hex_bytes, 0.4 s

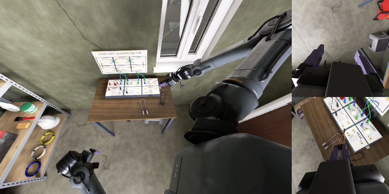R 122 585 497, -63 75 20, 30 0 96, 12. L -332 718 -8, 0 100 0, 36 0 93, 94. Base. Head -69 57. Camera 1669, 0 84 54, 100 0 0

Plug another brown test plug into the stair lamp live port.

637970AFF7AD7C8885FFF800800800800800800000800800800800800
